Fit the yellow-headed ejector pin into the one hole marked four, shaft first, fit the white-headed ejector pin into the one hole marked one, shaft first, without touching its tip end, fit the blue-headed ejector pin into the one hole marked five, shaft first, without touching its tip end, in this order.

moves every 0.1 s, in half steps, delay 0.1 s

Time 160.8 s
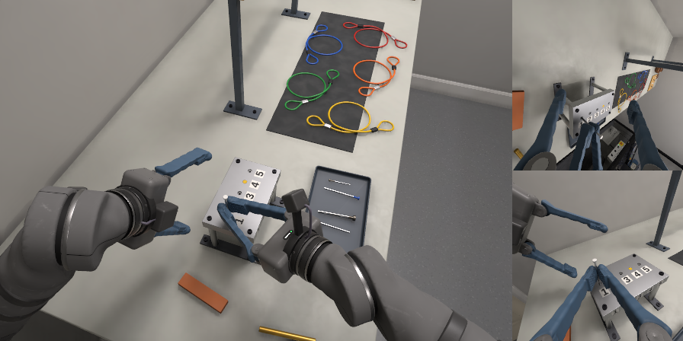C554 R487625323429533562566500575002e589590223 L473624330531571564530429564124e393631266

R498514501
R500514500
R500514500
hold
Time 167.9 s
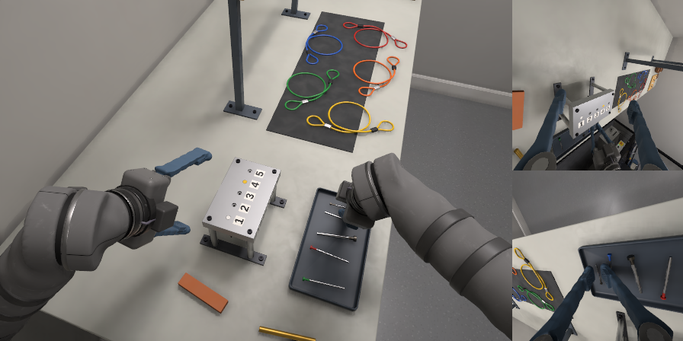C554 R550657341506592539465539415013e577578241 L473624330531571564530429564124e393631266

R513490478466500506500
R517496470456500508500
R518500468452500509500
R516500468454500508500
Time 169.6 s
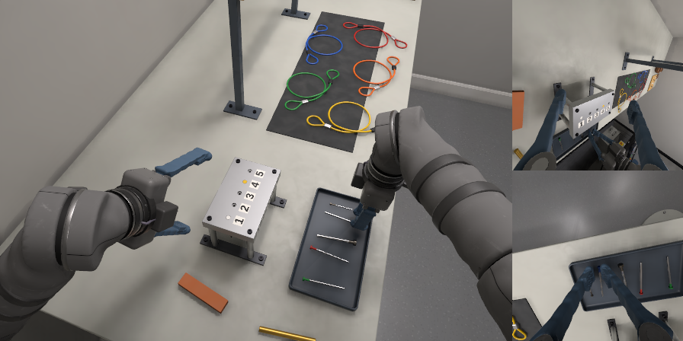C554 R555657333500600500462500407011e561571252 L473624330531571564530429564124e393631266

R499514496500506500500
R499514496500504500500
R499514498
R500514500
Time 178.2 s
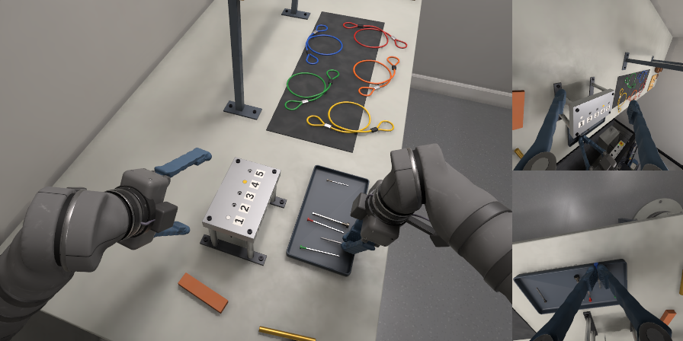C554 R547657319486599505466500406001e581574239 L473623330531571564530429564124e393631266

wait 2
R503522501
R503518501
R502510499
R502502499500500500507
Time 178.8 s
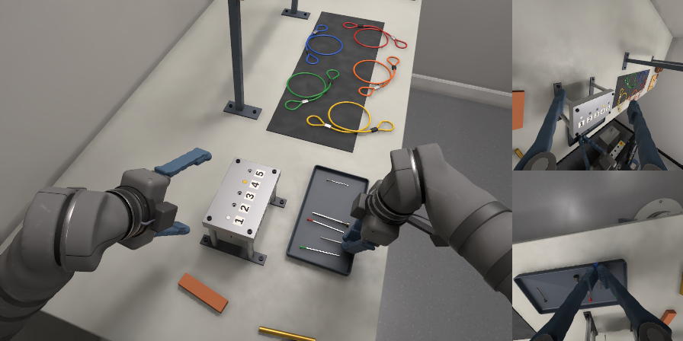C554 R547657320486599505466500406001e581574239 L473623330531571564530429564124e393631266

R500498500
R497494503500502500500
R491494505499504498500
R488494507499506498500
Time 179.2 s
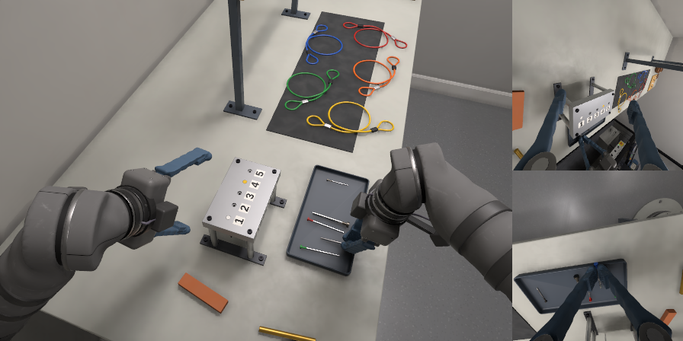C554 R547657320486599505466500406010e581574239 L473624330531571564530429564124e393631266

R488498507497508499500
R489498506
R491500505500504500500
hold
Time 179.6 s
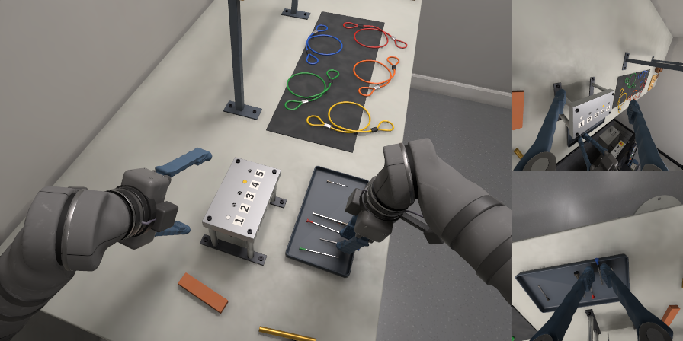C554 R545656321487599505463499407013e580573240 L473624330531571564530429564124e393631266

R498500501
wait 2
R499502498
hold
R497506497
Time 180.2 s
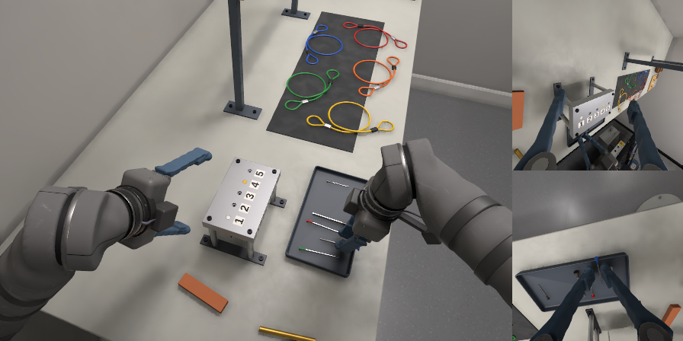C554 R544656321487599505462500407013e580574240 L473624330531571564530429564124e393631266

R497508497501498502500
R497512497
R499512496
R499512498
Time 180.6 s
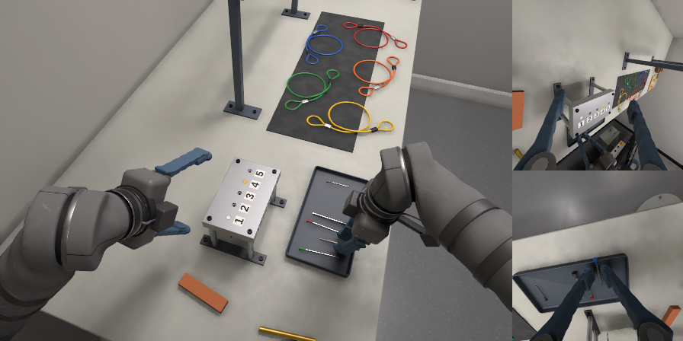C554 R544658320486599505463500407013e580574240 L473624330531571564530429564124e393631266

R500510500
R500508500
hold
hold
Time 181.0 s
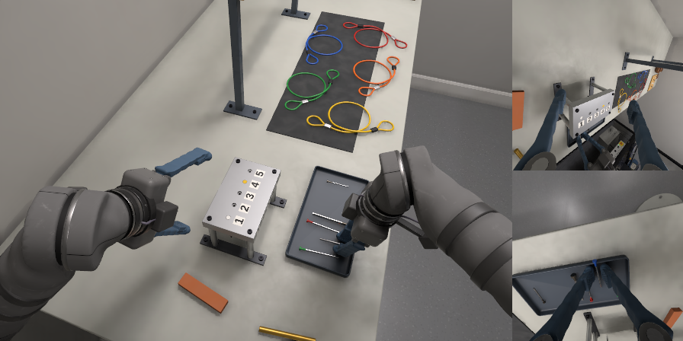C554 R544659320486599505463500407013e580575240 L473624330531571564530429564124e393631266

R500500500500500500487
hold
hold
hold
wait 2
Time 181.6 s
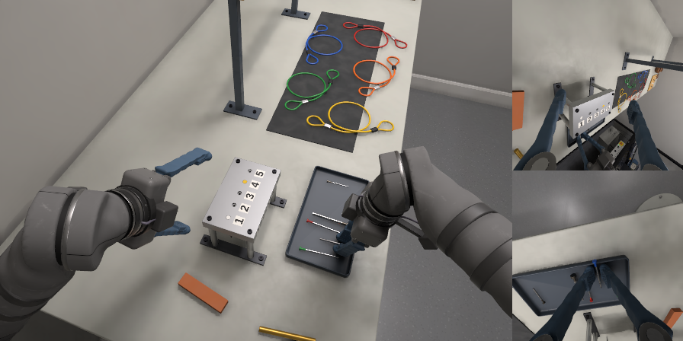C554 R544659320486599505463500407003e580576240 L473624330531571564530429564124e393631266

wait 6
R500492500
R500482500
R500464500
R498446501
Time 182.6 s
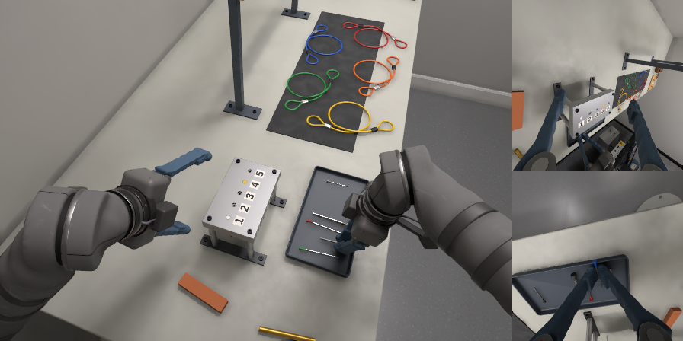C554 R544658320486599505463500407002e580575240 L473624330531571564530429564124e393631266

R495426504501496502500 L501500502
R487410511507488506500 L502500506
R468412529517468517500 L505500513
R451418546529450527500 L507500519
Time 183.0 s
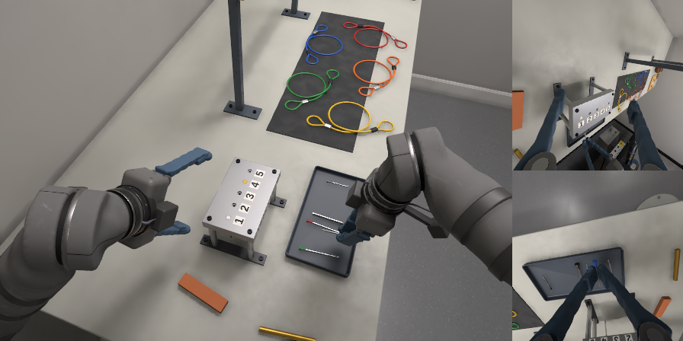C554 R543648321485599506465501406002e582569239 L473624331531571564530429564124e393631266

R434430559541436536500 L510500528
R428434565553430540500 L513500536
R427438563561428539500 L516500543
R431440562570430538500 L517500547e525494521
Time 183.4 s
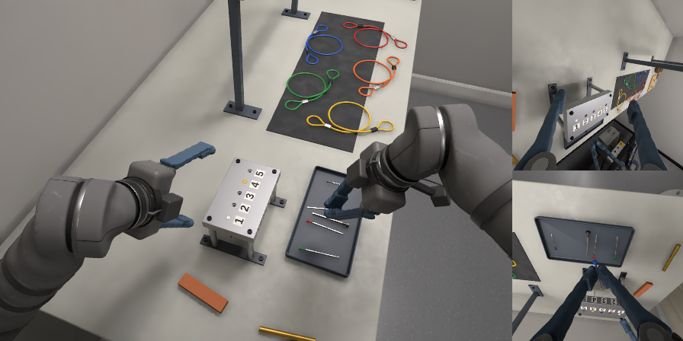C554 R534635329465592516494515401002e583569239 L474624335531571564530429564124e395631267

R435444554574434532500 L518500549
R441448548581438528500 L519500551
R451452540584442520500 L518500549e540502509
R458458531588446512500 L516500543e547508500
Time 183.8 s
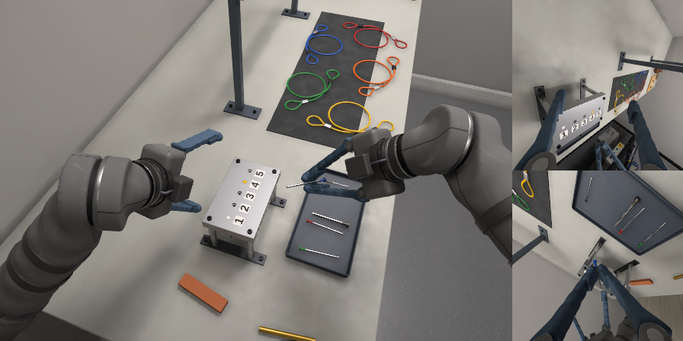C554 R523626338440574530524553418002e582577237 L477624342530571564530429564124e400630271

R465464521591450505500 L513500534e542508497
R471470513593454498500 L508500523e527504498
R479476506595456491500 Le513502500
R483480500594460484500
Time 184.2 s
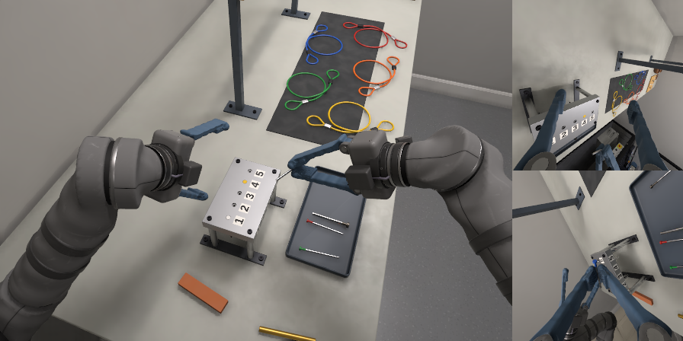C554 R516620342426553541539584463002e581587233 L479624348531571564530429564124e406631271

R483484495595462475500
R484488491594466472500
R484492491594470465500
R482494492592474460500
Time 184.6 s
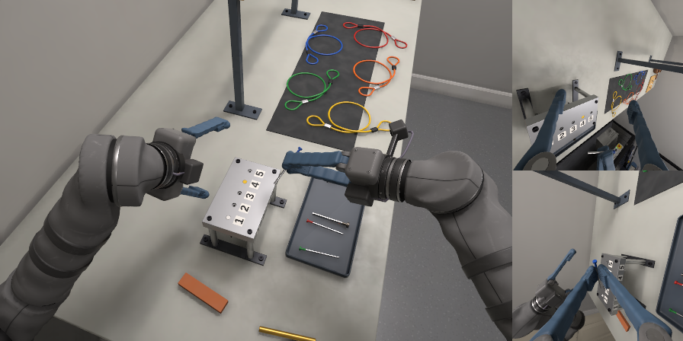C554 R514617342421538548551584518002e580596228 L479624349531571564530429564124e407631271

R476496494591478453500
R471496496588480450500
R464498501586486445500
R459496505582490440500
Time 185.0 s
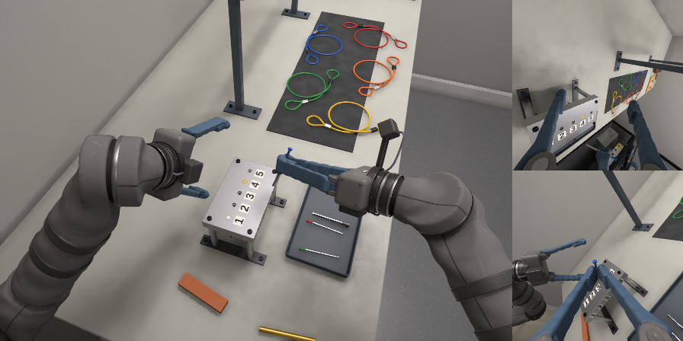C554 R510616340422530554562549561002e580602223 L479624349531571564530429564124e407631271

R452496509578494435500
R450496514571496433500e494504502
R449502519556498443500
R453508522540500458500
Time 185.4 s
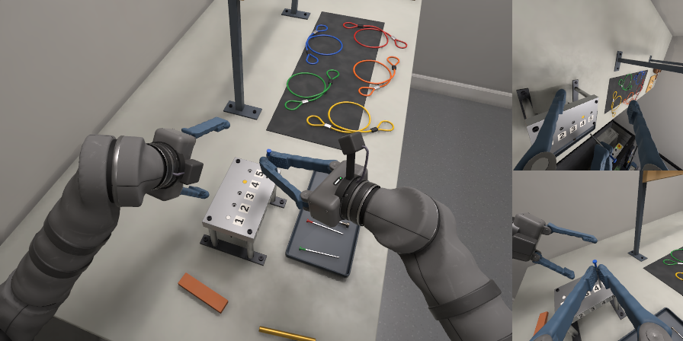C554 R503616342430530564566495575002e579604222 L479624349531571564530429564124e407631271

R458516526523500476500
R465522526
R472524523
R480522516
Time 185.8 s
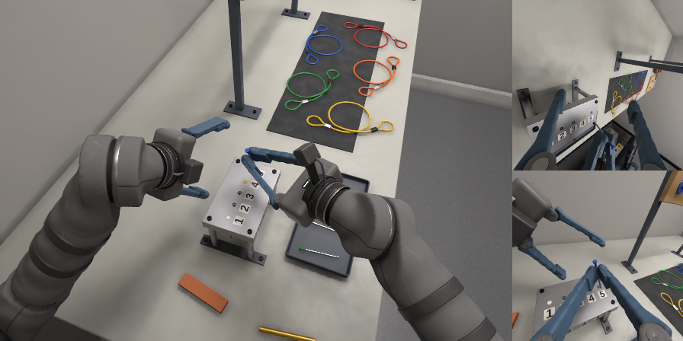C554 R496618345435530569563470572002e575605225 L479624349530571564530429564124e407631271

R489516510
R496512506499502498500
R499508503
hold
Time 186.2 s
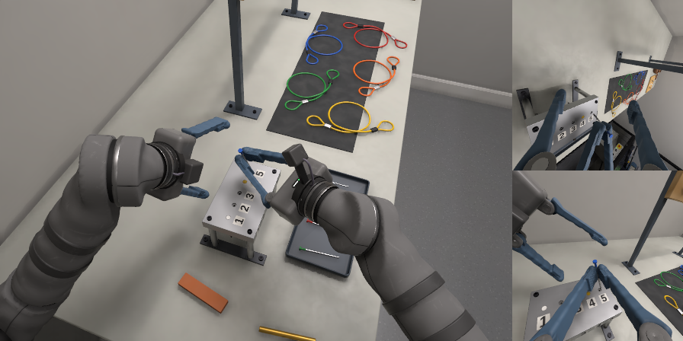C554 R494621348435530570563469572002e572606227 L479624349531571564530429564124e407631271

hold
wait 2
R500502500
hold
R499504498501500502500
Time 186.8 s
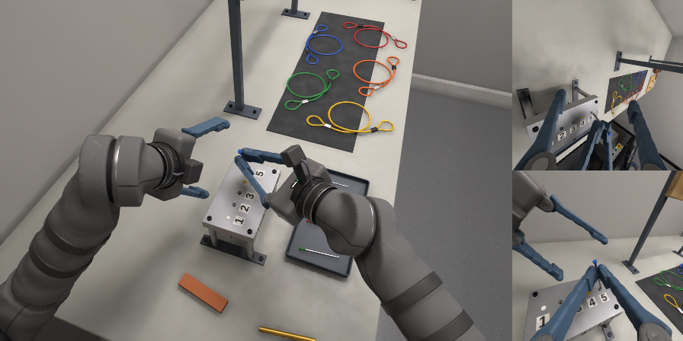C554 R494621348436531570563469571002e572606227 L479624349531571564530429564124e407631271

R499504498
R499506498503498501500
R499506498503498501500
R499508498
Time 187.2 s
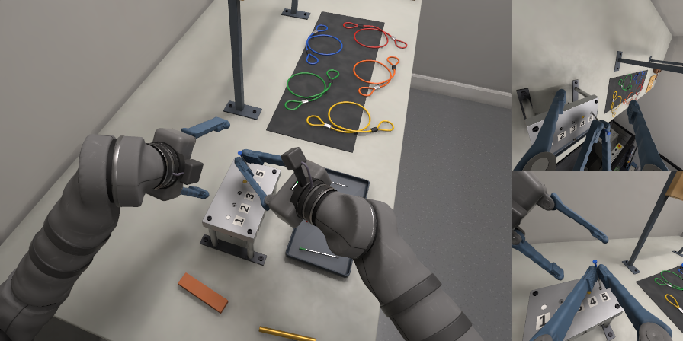C554 R493622347435530570563469571002e572607227 L479624349531571564530429564124e407631271

R499508498
R500508500
R500508500
R500508500
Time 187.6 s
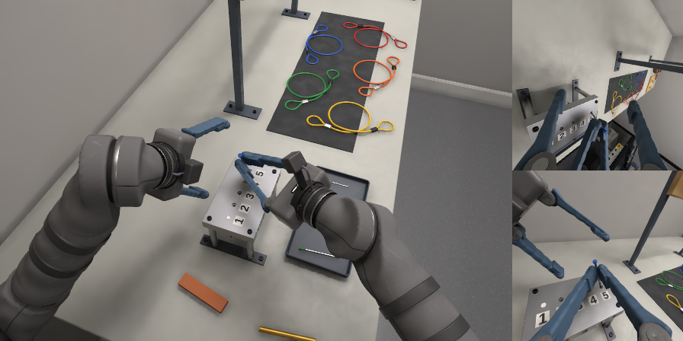C554 R493623347435529570563469572002e572608226 L479624349531571564530429564124e407631271

R500510500
R500500500
hold
hold
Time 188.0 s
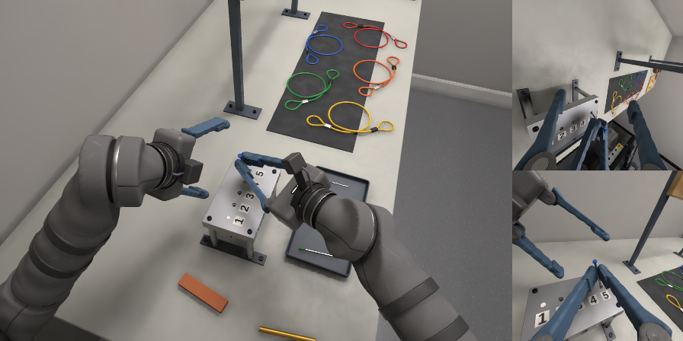C554 R493624347435529570563468571002e571608226 L479624349531571564530429564124e407631271

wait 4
R499502498
hold
hold
R499504498498500501500
R499504498497500503500
R500504500494500507500
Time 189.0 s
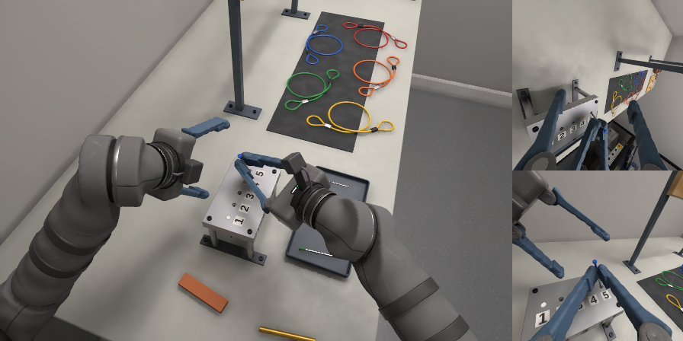C554 R493624347435529570563469571002e571608226 L479624349531571564530429564124e407631271

R501502504488500509500
R504502505483500513500
R505502507480500516500
R507504508479500518500
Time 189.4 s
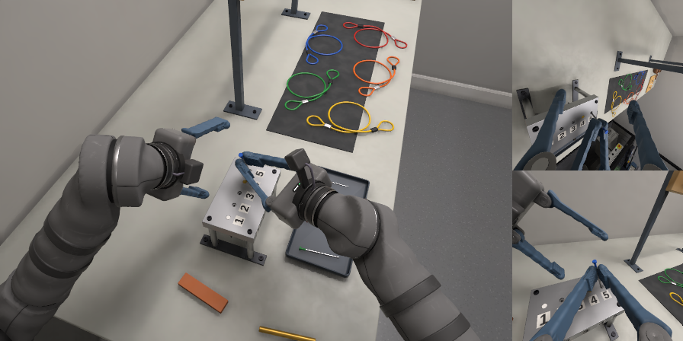C554 R494624348434530569564474573002e571607227 L479624349531571564530429564124e407631271

R507504508477500519500
R507504508477500519500
R507506508479500518500
R505506507484500514500
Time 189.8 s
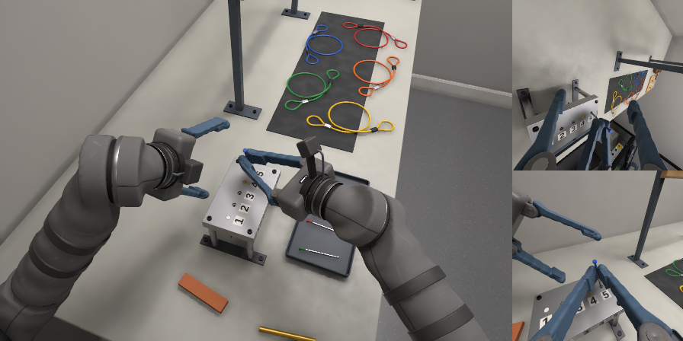C554 R495623349430530565565489575002e570607228 L479624349531571564530429564124e407631271

R504506505488500509500
R501506504491500505500
R501504502
hold
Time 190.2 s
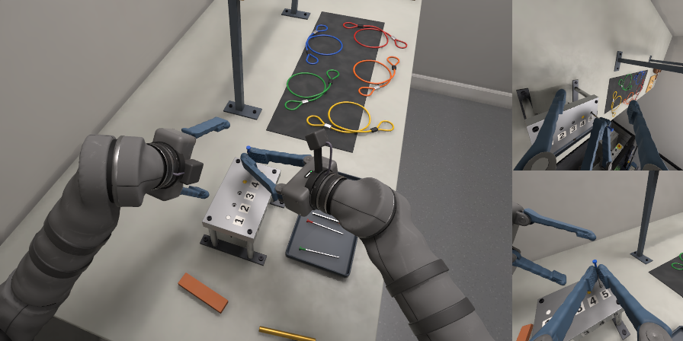C554 R496623350428531563566499575002e569606230 L479624349531571564530429564124e407631271

hold
hold
hold
R500500500
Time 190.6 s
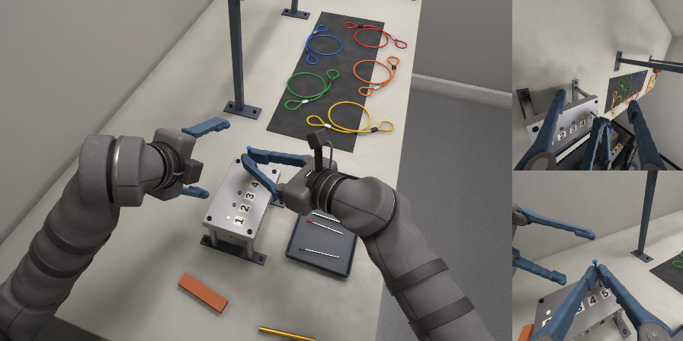C554 R496624350428531562566500575002e569606230 L479624349531571564530429564124e407631271

R500502500
R500504500
R500508500
R500510500
R500512500
R500514500
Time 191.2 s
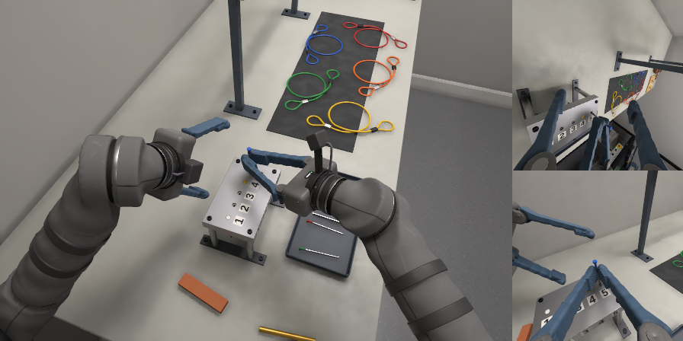C554 R496625350428531562566500575002e569606230 L479624349531571564530429564124e407631271

R498516501
R500516500
R500516500
R500512500
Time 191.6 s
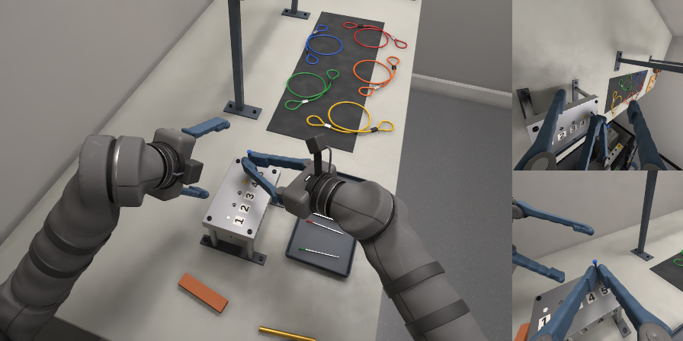C554 R496627350428531562566500575002e568607229 L479624349531571564530429564124e407631271

hold
hold
R498502501
hold
hold
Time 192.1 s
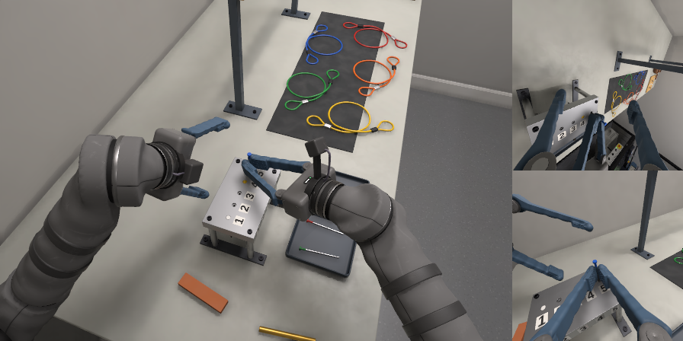C554 R496629350428531562566500575002e567608229 L479624349531571564530429564124e407631271

R500500500500500500510
R500500500500500500507
hold
hold
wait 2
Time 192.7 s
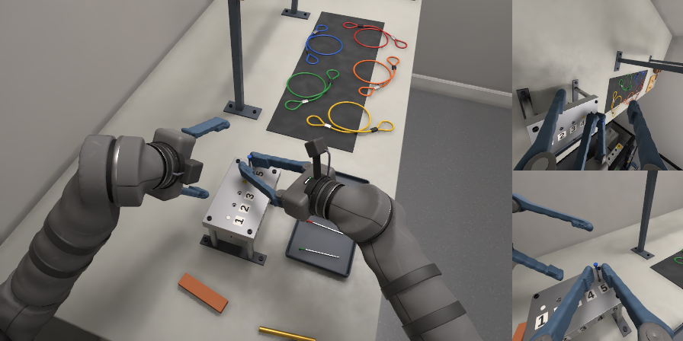C554 R496629350428531562566500575014e567608229 L479624349531571564530429564124e407631271

hold
R506494493 L500496500
R516488486500500500540 L498490501
R532478471502500499540 L494474502e509494512
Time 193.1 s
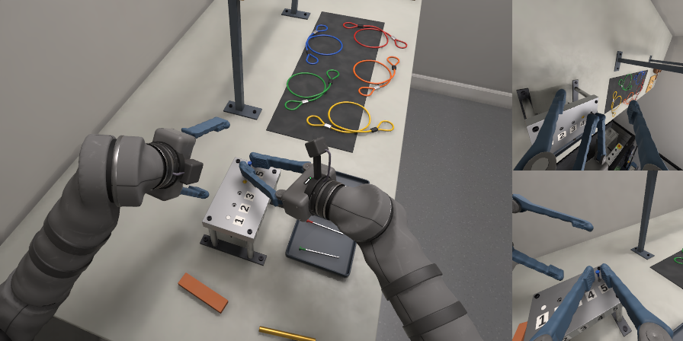C554 R496628349428531562566501575013e567608229 L479623349531571564530429564124e407631271

R549466459500500500540 L491458503e515490518
R559452446500500500540 L487444505e515482529
R570442440 L485438506e515478535
R570436436 L485440506e516480532
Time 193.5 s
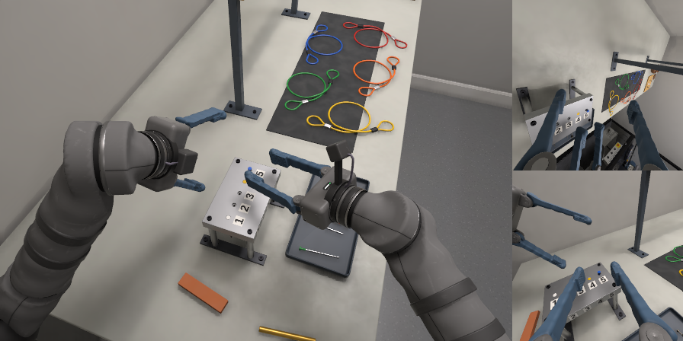C554 R504623343429531563566500575053e575607224 L478617349531571564530429564124e408630273

R569438438 L489450504e513480529
R556448449 L492466503
R540462464
R521478477
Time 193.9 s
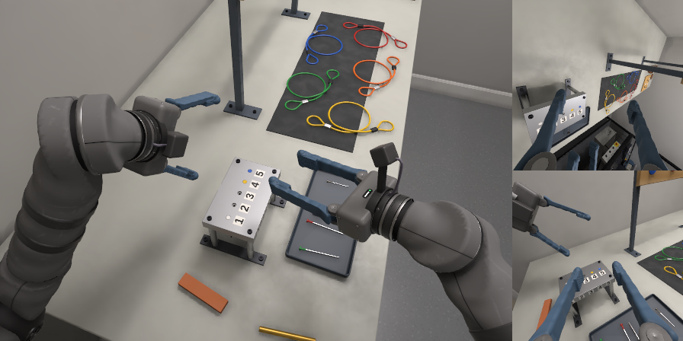C554 R514613334429531563566500575060e587603215 L476609350531570564530429564124e410626278

L500498500
hold
hold
hold
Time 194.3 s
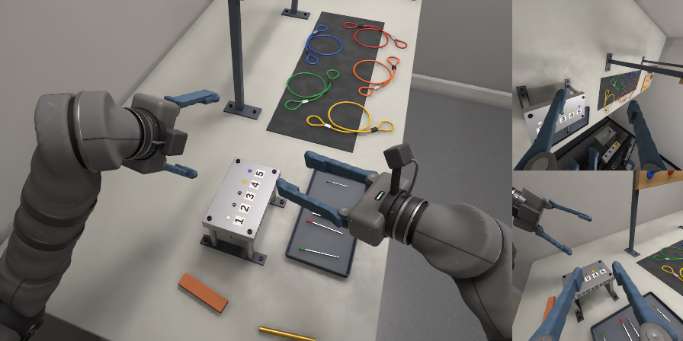C554 R516611332429531563566500575060e589601212 L476609350531571564530429564124e410626279

hold
hold
hold
hold
